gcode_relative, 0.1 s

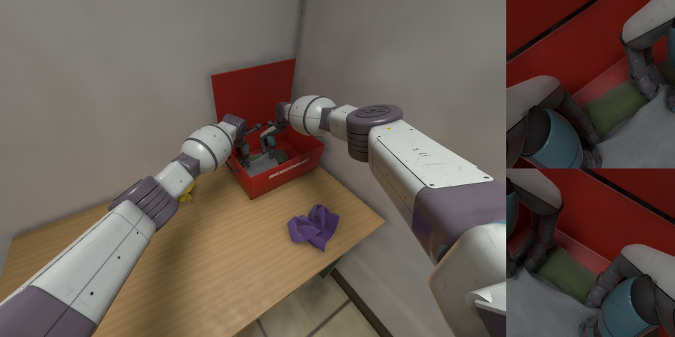R 857 -262 870, -39 0 -92, 84 40 -36, 6, tips 22 44 153, 30 72 155, 6 70 154. L 823 -136 870, -34 -20 -92, -93 -10 36, 6, tips 22 -45 153, 30 -71 154, 6 -71 154. Base. Head -12 45. Camera 115 -17 1546, 69 -15 -71, -21 -98 0

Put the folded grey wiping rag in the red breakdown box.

T1 G91 G1 X0.4 Y0.9 Z1.7 A0.1 B-0.4 C-0.1 S11.8
T1 M100 (thumb) -1.1 2.6 0.2
T1 M100 (index) -0.2 -4.6 0.7
T1 M100 (middle) 0.0 -1.6 0.4
T2 G91 G1 X1.3 Y-0.3 Z0.7 A0.1 B-0.8 C0.0 S12.0
T2 M100 (thumb) 0.3 -1.6 -0.9
T2 M100 (index) 0.0 2.8 0.7
T2 M100 (middle) 0.2 1.5 -0.4
